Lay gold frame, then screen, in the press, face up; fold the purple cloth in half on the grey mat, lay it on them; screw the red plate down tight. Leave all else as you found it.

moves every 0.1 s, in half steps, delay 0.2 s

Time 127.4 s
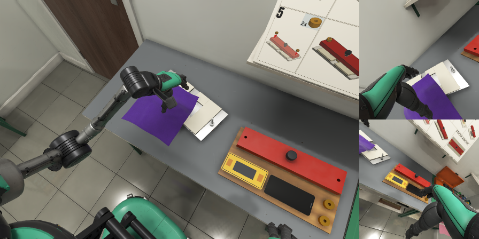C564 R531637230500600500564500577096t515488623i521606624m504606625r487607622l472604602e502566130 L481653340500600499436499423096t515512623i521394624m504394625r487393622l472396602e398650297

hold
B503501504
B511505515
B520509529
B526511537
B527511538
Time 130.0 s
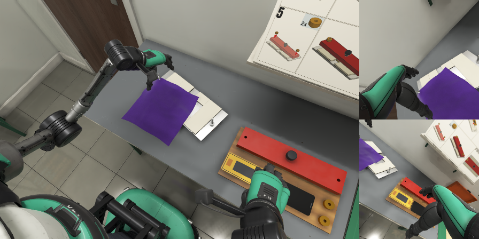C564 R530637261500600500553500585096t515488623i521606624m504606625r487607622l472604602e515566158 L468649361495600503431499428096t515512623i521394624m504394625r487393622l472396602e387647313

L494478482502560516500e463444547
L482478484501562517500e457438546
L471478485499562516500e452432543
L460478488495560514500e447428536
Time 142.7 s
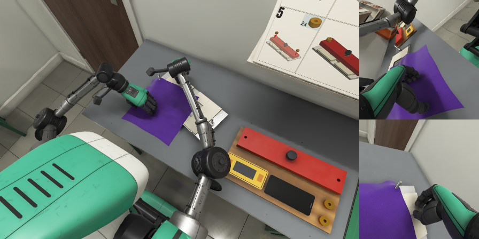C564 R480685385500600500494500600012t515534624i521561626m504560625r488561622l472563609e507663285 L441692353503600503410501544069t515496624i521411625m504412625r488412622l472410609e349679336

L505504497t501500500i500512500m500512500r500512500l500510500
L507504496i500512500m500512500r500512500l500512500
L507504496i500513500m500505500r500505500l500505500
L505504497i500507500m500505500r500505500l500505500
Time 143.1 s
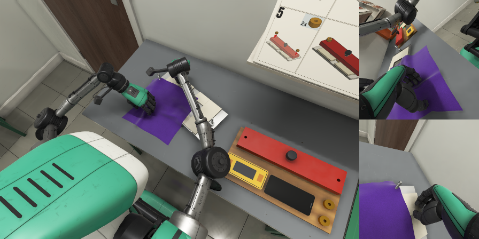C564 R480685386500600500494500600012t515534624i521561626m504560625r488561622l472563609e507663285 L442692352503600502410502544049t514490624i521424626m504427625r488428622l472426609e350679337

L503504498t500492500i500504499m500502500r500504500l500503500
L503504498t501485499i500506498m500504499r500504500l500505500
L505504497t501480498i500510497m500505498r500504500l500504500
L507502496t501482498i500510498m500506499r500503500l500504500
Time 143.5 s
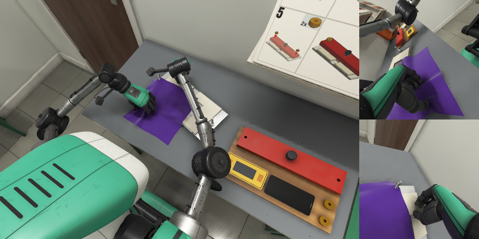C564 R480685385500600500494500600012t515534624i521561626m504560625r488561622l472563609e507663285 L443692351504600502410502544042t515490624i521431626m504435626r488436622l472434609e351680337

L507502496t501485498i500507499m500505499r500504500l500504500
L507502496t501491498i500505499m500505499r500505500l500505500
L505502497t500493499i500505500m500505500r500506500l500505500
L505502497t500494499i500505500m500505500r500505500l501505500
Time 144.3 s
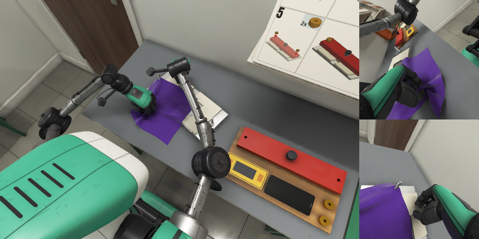C564 R480685385500600500494500600012t515534624i521561626m504560625r488561622l472563609e507663285 L446693350503600502410502544002t516465622i521448623m504447624r488447622l473446609e353680338

L505504497m500502500
Lt500502501m500502501
Li500499501
hold
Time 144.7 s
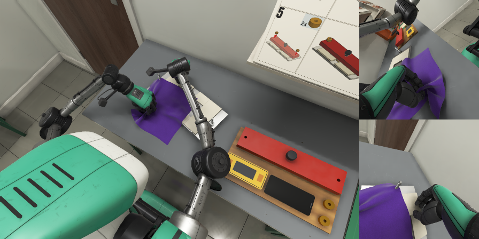C564 R480685385500600500494500600012t515534624i521561626m504560625r488561622l472563609e507663285 L446692350503600502410502544002t516467623i521450624m504450624r487452622l472451609e354681338

hold
Lt500498500i500501500m500501500
L500504500t500493498i500503499m500503499
L500502500t501487496i499506498m500504498
Lm500504498
hold
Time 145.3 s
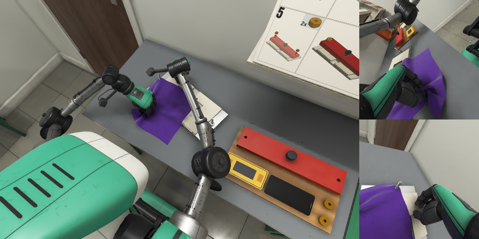C564 R480685385500600500494500600012t515534624i521561626m504560625r488561622l472563609e507663285 L447692350503600502410502544001t516467623i521451624m504452625r488453622l472451609e354681338

Lt501487497i500506498m501504499
hold
Li500507498m501505498
Lt501486496
hold
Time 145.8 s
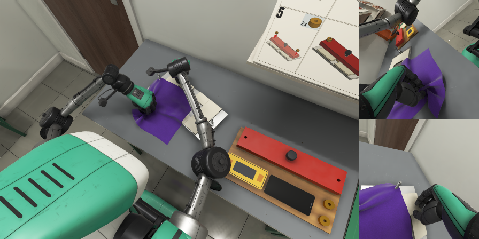C564 R480685386500600500494500600012t515534624i521561626m504560625r488561622l472563609e507663285 L447692350503600502410502544000t516466624i521451625m504453625r488453622l472451609e354681338

R497508499 Li499508497
R494518499501500502500
R494524499 Lt501485496
R499526498
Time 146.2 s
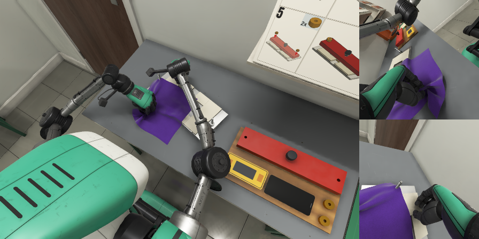C564 R480686385500600500494500600012t515534624i521561626m504560625r488561622l472563609e507663285 L447692350503600502410502544000t515467624i521452625m504453625r488453622l472451609e354681338

R500532500 Lt501484495i499508497
R501534502
R501536502t501498501
R501538502
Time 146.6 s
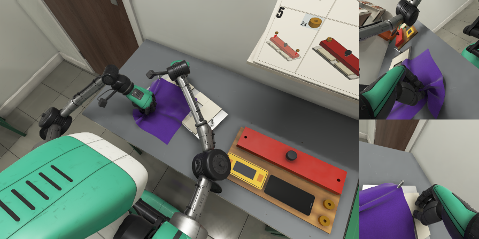C564 R479687385499600502494498600011t514534624i521561626m504560625r488561622l472563609e508665284 L447692349503600502410502544000t515467624i521453625m504453625r488453622l472451609e354681338

Ri501500499 Lt502484495
Rt502498501
hold
Rt503496501
Rt504496502i499500501
Ri499502501
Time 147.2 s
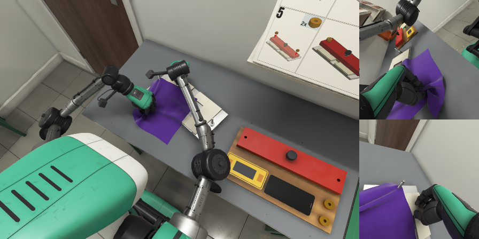C564 R479687385499600501493499600010t513535623i522560625m504560625r488561622l472563609e507665284 L446692349503600502410502544000t515467624i521453625m504453625r488453622l472451609e354681338

R504538502t503503500i499500500m500499500 Lt502482494i498509496
Rt503510497i500496498m500497499 L502500503t504470487i497515492m500508495
Rt503510497 L502494503t506460479i497522488m501511493
R503538505t503508498 L500492504t506460479
Ri500499500 L498494504
Rt502505499 L493498500
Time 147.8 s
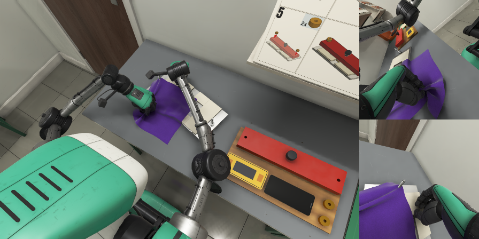C564 R479687384499600501493499600005t513538622i521557623m504558624r488561622l472563609e508665284 L447691349503600502410502544000t515465624i522452625m502454625r488453622l472451609e354681338

R503536505t502503500 L492500495
Rt502502500i500502501 L492500495i496524487
R502538503t502500500m500502501 L493500497
Rt501499501i500503501 L492500495
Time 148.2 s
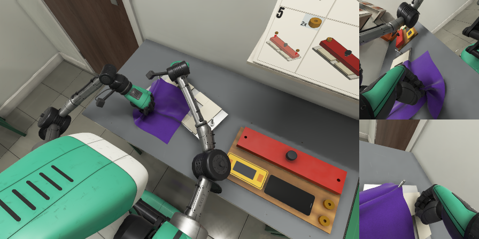C564 R479687385499600501493499600000t514543621i521554623m504556623r488561622l472563609e508665284 L445690348503600502410502544000t515464624i521451625m503454625r487453622l472451609e353680338

Rt501498502i500504502 L491502494t506461478
Rt502499501i500503501 L491502494
L491502494498502501500
Ri500504501 L493502493
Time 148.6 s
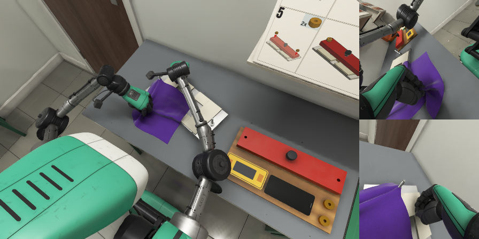C564 R479687385499600502493498600000t514542621i521554623m504556623r488561622l472563609e508665284 L444689347503600503410502544000t514464624i522452625m503454625r487453622l472451609e351679337

Rt502498502i500504502 L492502491
Rt502500501i500503502 L491502489
Rt502502500i500502501m500501501 L488502489m502512493
Rt502501500 L490502487r500501499
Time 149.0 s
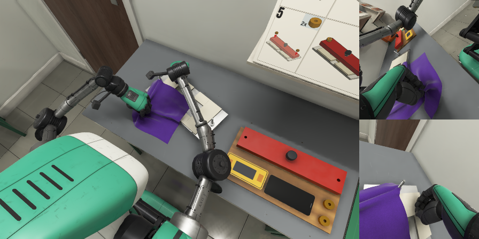C564 R479687385499600501493499600000t514542621i521554622m504556623r488561622l472563609e508665284 L442689346503600503411502545000t512464624i522453625m503453625r487452622l472451609e349679336

Rt502500501i500503501m500502501 L490502487
R504538502t502499501 L489502486
Rt502500501 L488502484i497520489
L488502481
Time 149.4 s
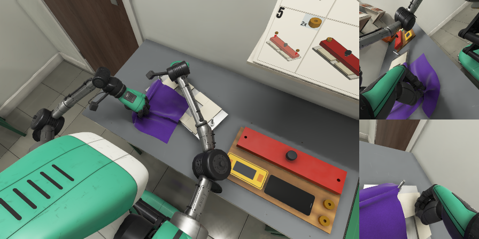C564 R479687385499600501493499600000t514542621i520554623m504556623r488561622l472563609e508665284 L440689345504600503410502544000t510463623i521455624m504451626r487451622l472451609e347678336

L499502503500500500500t513463480
L503502505t514464481
Li498513492
hold
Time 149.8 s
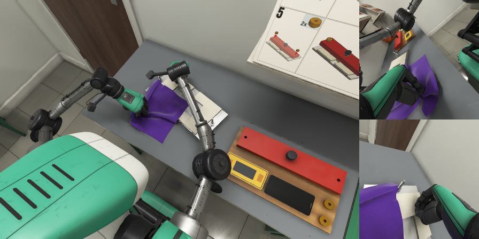C564 R479687385499600501493499600000t514542621i520554623m504556623r488561622l472563609e508665284 L439689345504600504410502544000t505461622i520462621m504448628r486449623l472451609e346678335

hold
Li498512492
hold
L498504497
L493504497i499507495r502509496
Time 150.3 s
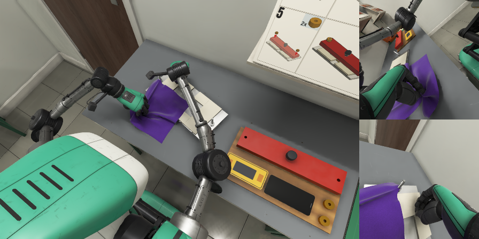C564 R479687385499600501493498600000t514542621i520554623m504556623r488561622l472563609e508665284 L440688345504600504410502544000t505460622i520462620m504448628r486450623l472451609e346678335

L489504497
L487504499i499507496
L487502499
L487502499
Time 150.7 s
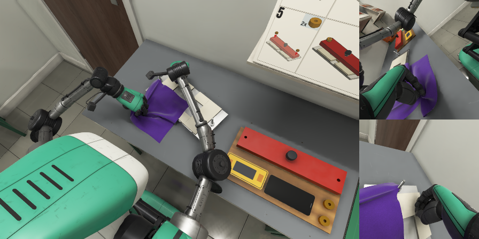C564 R479687385499600501493498600000t514542621i520554623m504556623r488561622l472563609e508665284 L439689345504600504410502544000t505459621i519466618m504447628r486450623l472451609e345677335

L486502497i499507495
L485502498
L485502498
L486502497
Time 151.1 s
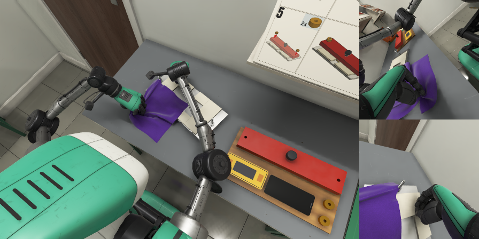C564 R479687385499600501493498600000t514542621i520554623m504556623r488561622l472563609e508665284 L436688346504600504410502544000t505459621i519467618m504447628r486450623l472451609e343676334

L486502497
L486504497
L485504498
L485502498
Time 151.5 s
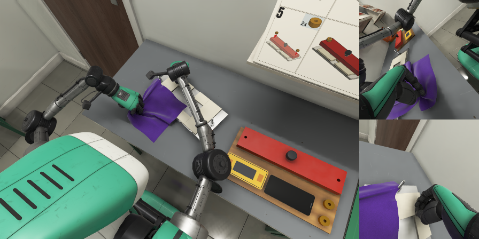C564 R479687385499600501493499600000t514542621i520554623m504556623r488561622l472563609e508665284 L434688347504600504410502544000t505459621i519467618m504447628r486449623l472451609e341675333

L485502498
L485502498
L483502496
L483502496
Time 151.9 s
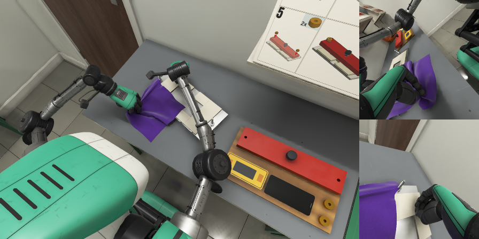C564 R479687385499600501493499600000t514542621i520554623m504556623r488561622l472563609e508665284 L432688348505600505410502544000t505459621i519467618m504447628r486448624l472451609e339674332

L484502501
L484504501
L484504501
L486502500
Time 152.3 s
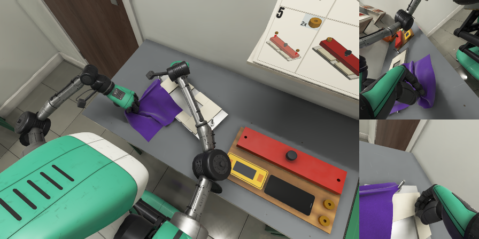C564 R479687385499600501493498600000t514542621i520554623m504556623r488561622l472563609e508665284 L430688349505600504410502544000t505459621i519467618m504447628r486448624l472451609e337673330

L484502501
L483502499i499506496
L483502499
L483502499
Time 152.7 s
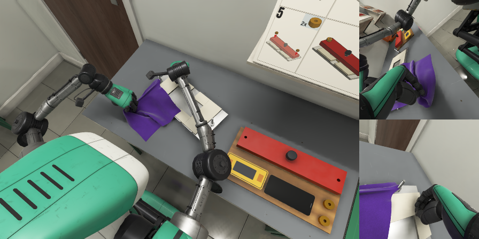C564 R479687385499600501493498600000t514542621i520554623m504556623r488561622l472563609e508665284 L428688350505600504410502544000t505458621i519467618m503447628r485447624l472451609e335672329

L483504499t515467482
L481504500
L481502500
L483502499m502520489
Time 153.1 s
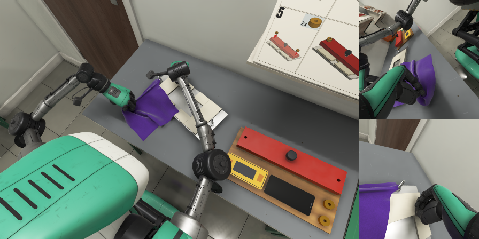C564 R479687385499600501493499600000t514542621i520554623m504556623r488561622l472563609e508665284 L426687351505600504410503544000t504457621i519467618m503446629r485446625l472451609e333670328

L482502497
L480502498
L501502502500500500500
hold
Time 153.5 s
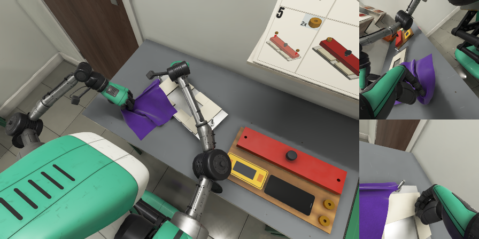C564 R479687385499600501493499600000t514542621i520554623m504556623r488561622l472563609e508665284 L424687352505600504410503544000t504456621i519468617m503445629r485444625l472451609e332669327

hold
hold
hold
hold
